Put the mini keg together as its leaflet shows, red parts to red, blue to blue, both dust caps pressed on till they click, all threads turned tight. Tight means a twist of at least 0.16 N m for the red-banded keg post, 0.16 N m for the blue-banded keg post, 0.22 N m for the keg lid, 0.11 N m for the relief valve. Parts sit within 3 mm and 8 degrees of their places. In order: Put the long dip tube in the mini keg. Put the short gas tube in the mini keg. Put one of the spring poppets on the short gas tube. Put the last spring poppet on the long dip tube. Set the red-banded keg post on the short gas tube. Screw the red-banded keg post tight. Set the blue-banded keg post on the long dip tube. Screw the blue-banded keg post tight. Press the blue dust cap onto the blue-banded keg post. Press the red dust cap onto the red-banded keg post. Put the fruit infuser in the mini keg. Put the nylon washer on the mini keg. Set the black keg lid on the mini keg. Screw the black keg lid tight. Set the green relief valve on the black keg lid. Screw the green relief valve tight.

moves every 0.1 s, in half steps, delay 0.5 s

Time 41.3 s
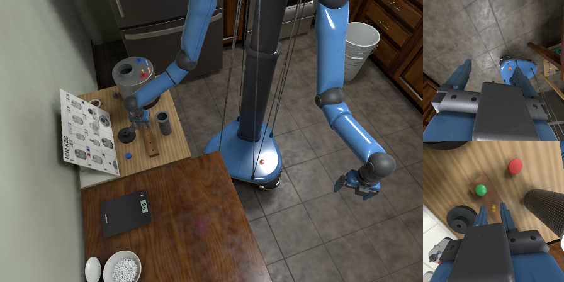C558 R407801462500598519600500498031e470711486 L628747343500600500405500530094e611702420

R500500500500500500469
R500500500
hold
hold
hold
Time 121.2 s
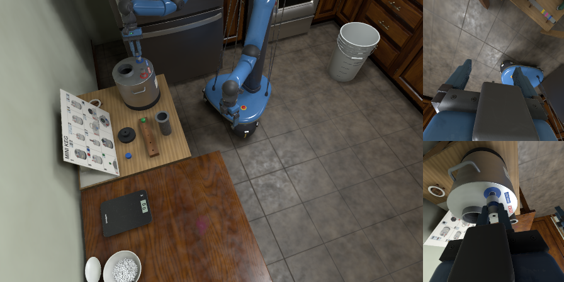C558 R399749541506593463599500516022e449720616 L520792465500600500439500579094e551747538

R500500500
hold
hold
hold
hold
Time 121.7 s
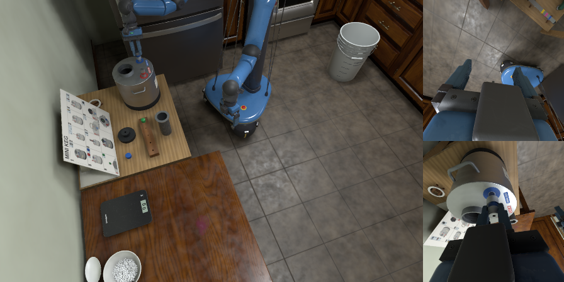C558 R399749542506593463599500516022e450721616 L521792465500600500439500579094e551747538

hold
R500502500
R500506500
R500506500
R500506500
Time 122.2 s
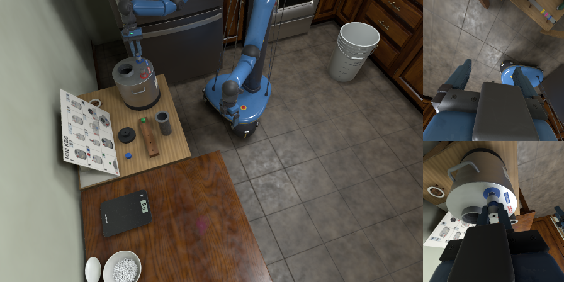C558 R399749541506593463599500516022e450721616 L520792465500600500439500579094e551747538

R500506502
R502506502
R500506500
R500508500
R500506500
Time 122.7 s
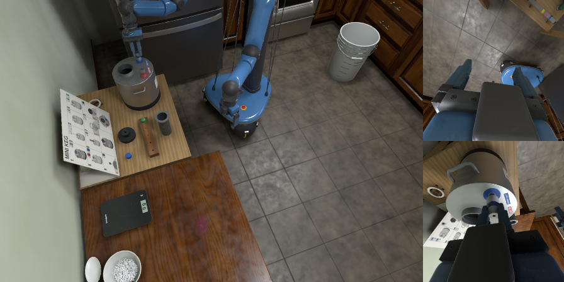C558 R399750541506593463599500516022e450721616 L520792465500600500439500579094e551747538

R502506500
hold
R502508500
hold
hold
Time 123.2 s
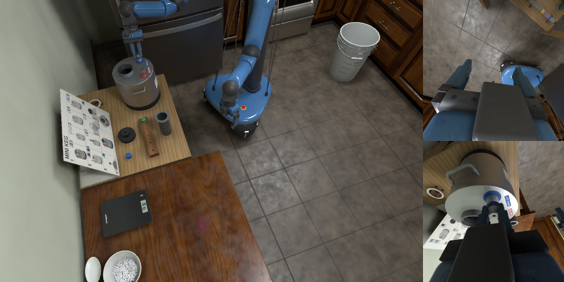C558 R399752541506593463599500516022e450721616 L520792465500600500439500579094e551747538

hold
R500508500
hold
R500508502
R502508502
hold
R504510503
hold
R504508501
R506508499
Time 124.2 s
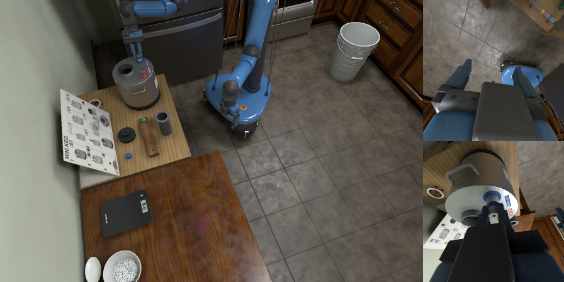C558 R399752541506593463599500516022e450722616 L521792465500600500439500579094e551747538

R504508499
hold
R503508496
hold
R500508498
R499508496
R498508498
hold
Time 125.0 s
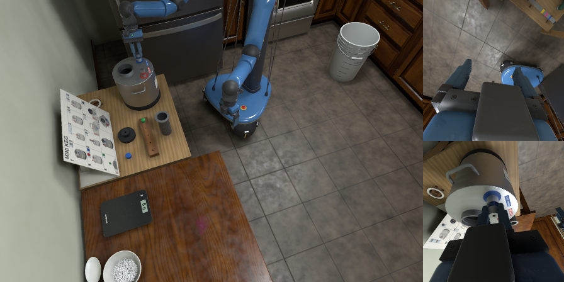C558 R399752541506593463599500516022e450721616 L520792465500600500439500579094e550747538

R496510499
hold
R498508502
hold
R497510504
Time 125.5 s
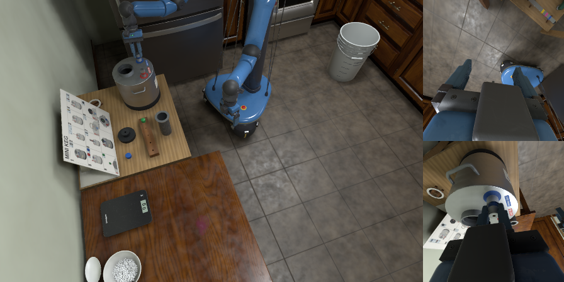C558 R399752541506593463599500516022e450721616 L521792465500600500439500579094e551747538

hold
R499508506
R501508506
R503508505
R503510507
R505508507
R507508505502500498500
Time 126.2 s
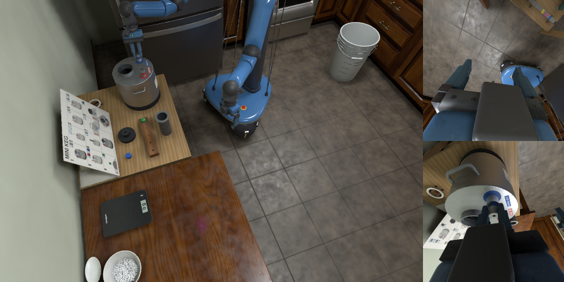C558 R399752541506593463599500516022e450722616 L521792465500600500439500579094e551747538

R508508503
R506508503
R504508501
R502508500
R500508498
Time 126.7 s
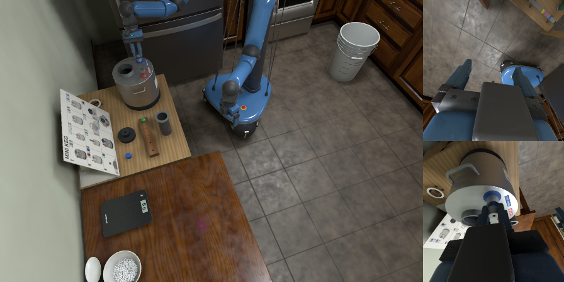C558 R399752541506592462599500516022e450722617 L520792465500600500439500579094e550747538

hold
R500508498
hold
R499510496
R499510494
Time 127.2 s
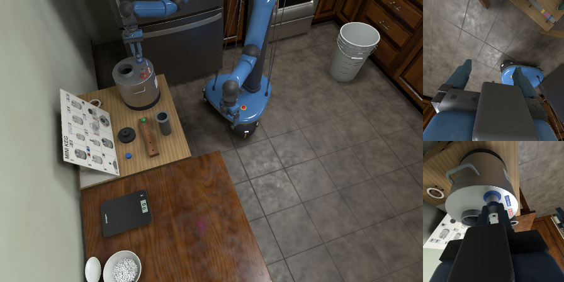C558 R399752541506593463599500516022e450721616 L520792465500600500439500579094e551747538

R497510493
R495510491
R494510489
R493510491500502500500
R497508495
R496510497
R498508498500500500500
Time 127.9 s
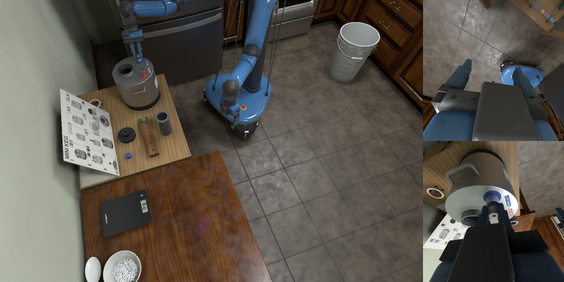C558 R399752541506593463599500516022e450721616 L521792465500600500439500579094e551747538

R500506498
R502504500500498500500
R502502502
R502504502
R502506502
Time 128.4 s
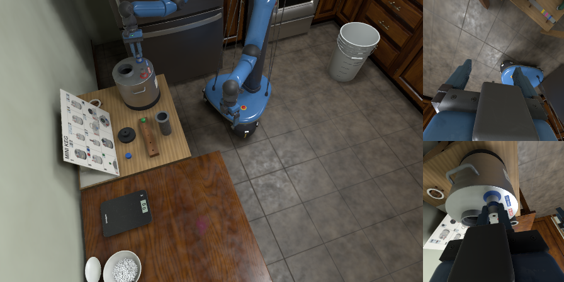C558 R399752541506593463599499516022e450721616 L521792465500600500439500579094e551747538

hold
R497506510
R496508512
R496508514
R496508514
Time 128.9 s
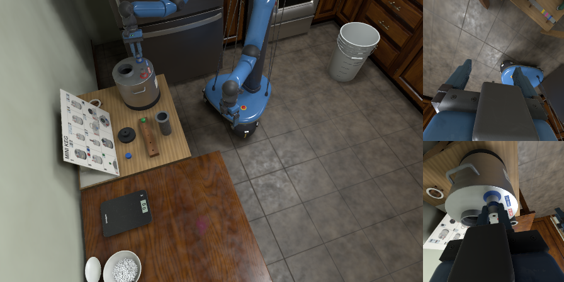C558 R399752541507593463599500517022e450721616 L520792465500600500439500579094e551747538

R495508518
R496508514
R497508508
R495506503
R496504501
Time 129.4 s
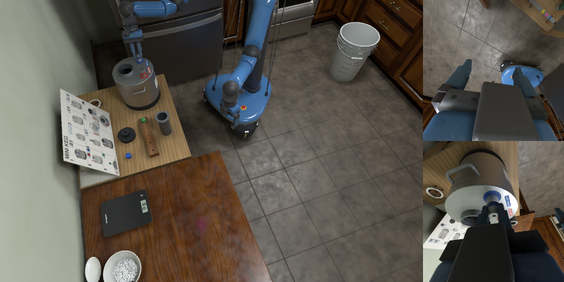C558 R399752541507593463599500517022e450722617 L521793464500600500439500579094e551747538

R496502499
R498502500
R498504500
R500506498502498500500
R501508496
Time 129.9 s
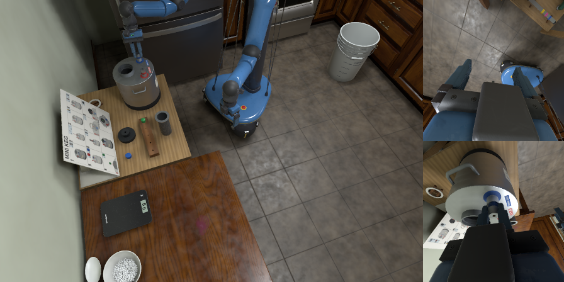C558 R399752542507592462599500517022e450722617 L521792465500600500439500579094e551747538

R497508492
hold
hold
hold
R499506494
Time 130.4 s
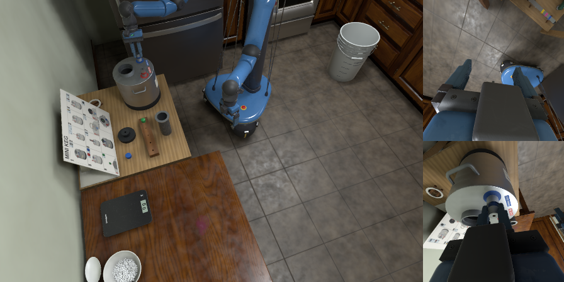C558 R399752542507592463598500517022e450721616 L520792465500600500439500579094e550747538

R501502496
R500502498
R502504500
R502506502
R503506505
R503508505
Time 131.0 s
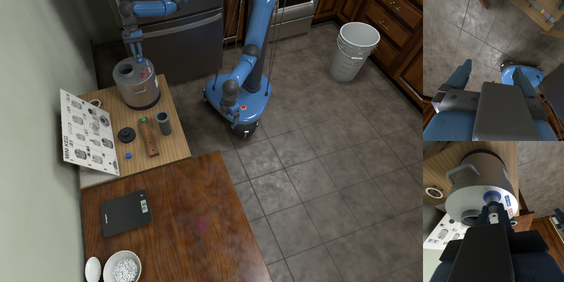C558 R399752542507593463598500518022e450721616 L521792465500600500439500579094e551747538

hold
hold
R503508507
R503508508
R505508509
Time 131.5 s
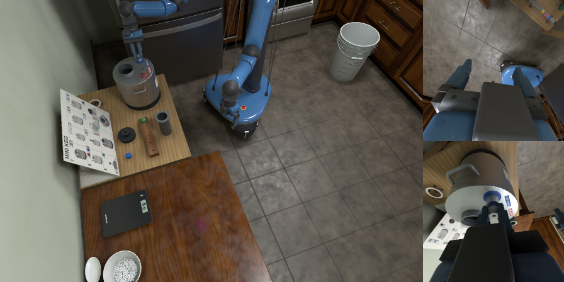C558 R399752542507593463598500518022e450722617 L521792465500600500439500579094e551747538

R506508511
R506508513
R505506511
R503502507
R501500504
R500502502
R498504500502502500500
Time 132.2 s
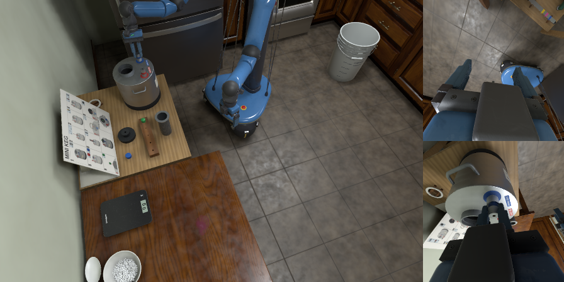C558 R399752542507592462598500518022e450723617 L520793464500600500439500579094e551747538

R496506497
hold
R496508497
hold
R498508498500500500500
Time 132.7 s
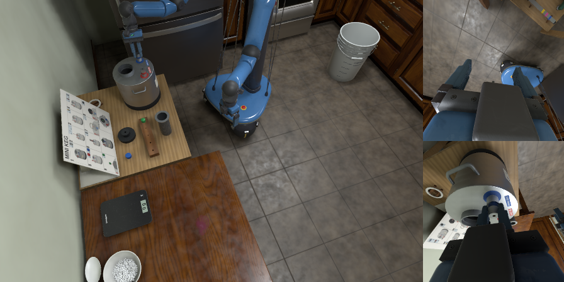C558 R399752542507593463598500518022e450721617 L520792465500600500439500579094e551747538

hold
R500510498
R502508498
hold
R507508497
R508510497
R511508495
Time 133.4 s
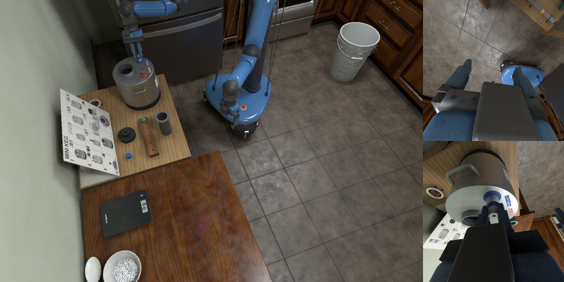C558 R399752542507593463599500517022e450721616 L521792465500600500439500579094e551747538

R513508496
R515508494
R517508492
R515508492
R511508494
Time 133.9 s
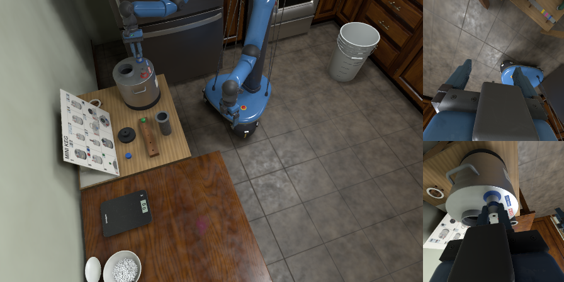C558 R399752542506593463599500516022e450722616 L520792465500600500439500579094e550747538

R507508495500500498500
R503508496
R501508496
R498508498500502498500
R498508498
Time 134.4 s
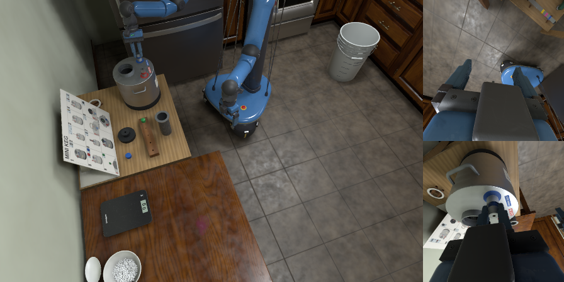C558 R399752542506593463599500516022e450722616 L520792465500600500439500579094e550747538

R498508500
R498508502
hold
R500508500
R498508498
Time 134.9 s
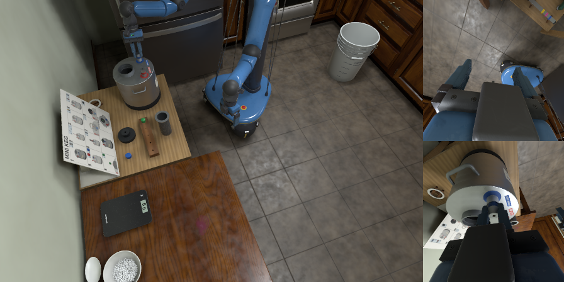C558 R399752542506593463599500515022e450722616 L521792465500600500439500579094e551747538

R496508497
R497508495
R497508493
R495508493
R493508491
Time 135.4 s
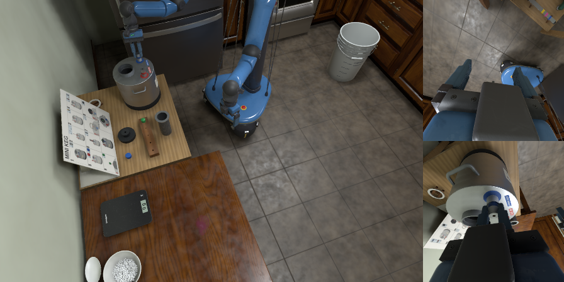C558 R399752542506593463599500515022e450722617 L521792465500600500439500579094e551747538

R492510489
R492508489500500500500
R495504491500498500500
R499502496
R500502498500498500500
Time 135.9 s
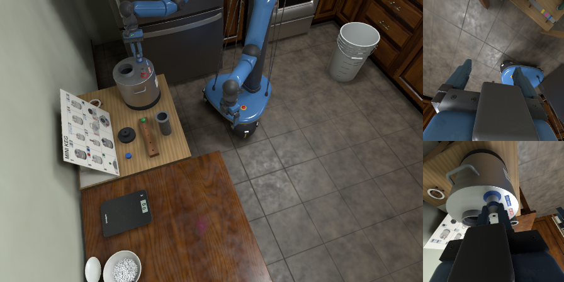C558 R399752542506593463599500515022e450721616 L521792465500600500439500579094e551747538

R504504501
R504506503
R505506505
hold
R505508505
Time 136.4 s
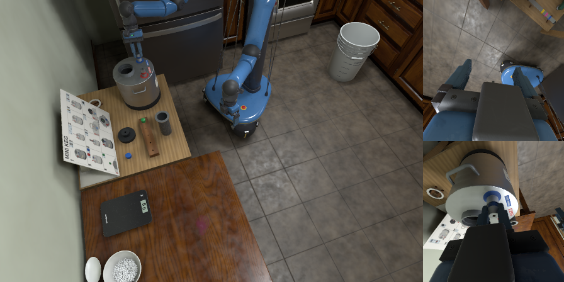C558 R399752542507593463599500517022e450722616 L520792465500600500439500579094e550747538

R503508505
R502508502
hold
R501506504
R499508506
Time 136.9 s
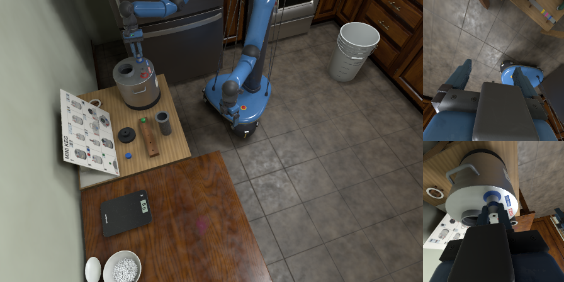C558 R399752542506593463599500517022e450722617 L520792465500600500439500579094e551747538

R497508504
R495508505
R493508507
R491508507
R489508508
R486508510
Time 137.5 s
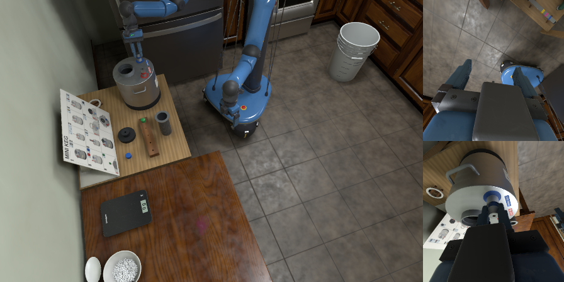C558 R399752542507593463599500517022e450722617 L521792465500600500439500579094e551747538

R484508514
R486508512
R488510510
R493510507
R495510505
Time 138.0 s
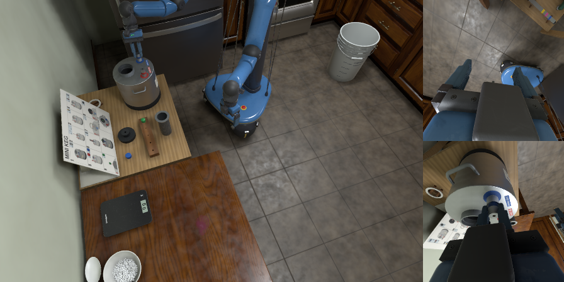C558 R399752542507593463598500518022e450722617 L521792465500600500439500579094e551747538

R497510504502500500500
R500508502502498500500
R502508500
hold
R502508500
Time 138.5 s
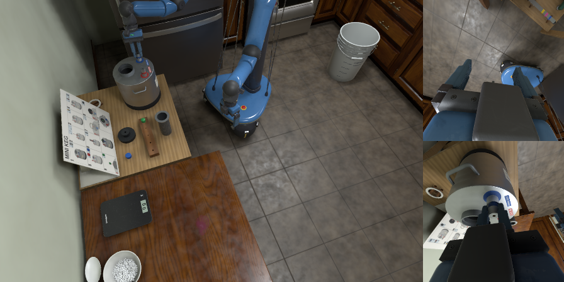C558 R399752542507592463598500517022e450722617 L521792465500600500439500579094e551747538

hold
hold
R504510503
R506508503
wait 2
R502498500500500500500
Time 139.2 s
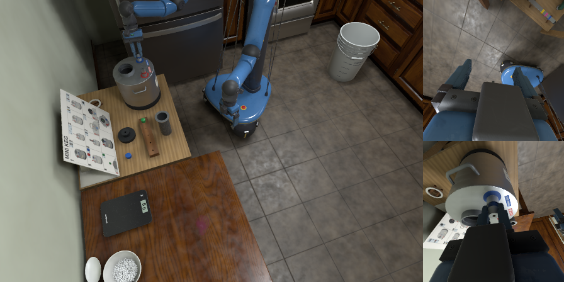C558 R399752542507593463598500518022e450722617 L520792465500600500439500579094e550747538

hold
hold
R502498500
hold
hold
hold
hold
hold
R502498500500500500516
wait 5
R500502502501484506500
R500508502503442523500
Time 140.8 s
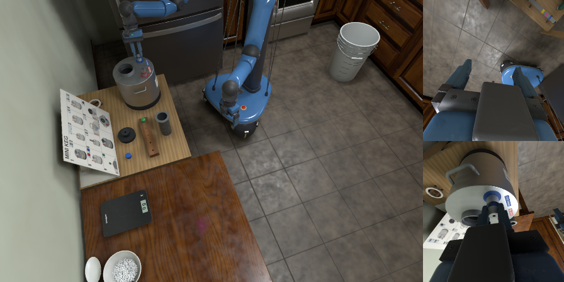C558 R399752542507593463598500518022e450722617 L520792465500600500439500579094e551747538

R502508502503408535500
R502504500503396537500
R498502500503394537500
R498500500503394535500
R498500500503392533500
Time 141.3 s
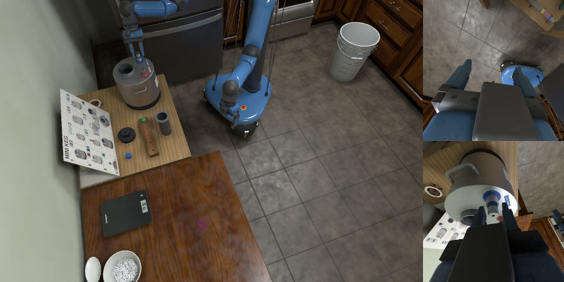C558 R399752542507593464596504529038e450721616 L520792465500600500439500579094e551747538

R500502498504392531500
R500500498504392529500
R499500496504392527500
R499504496505390525500
R502504498505390523500
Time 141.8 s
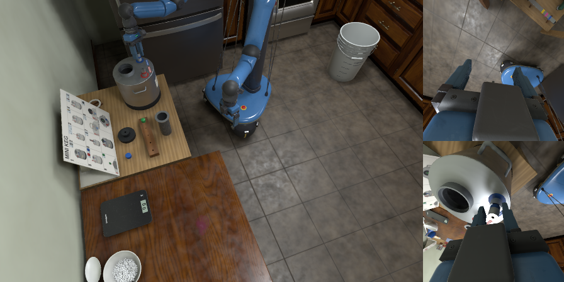C558 R399753542506596473523525594038e450717613 L520792465500600500439500579094e551747538

R502504498505390521500
R504504501506388517500
R504504501506388515500
R502504502506388515500
R501504504506390513500
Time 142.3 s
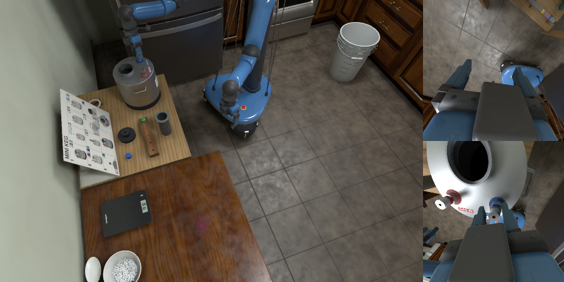C558 R399754542504598483425514565038e450713609 L520792465500600500439500579094e551747538

R501504506509390509500
R501506504509388507500
R499506504507388505500
R499506504506388503500
R499506504504388503500
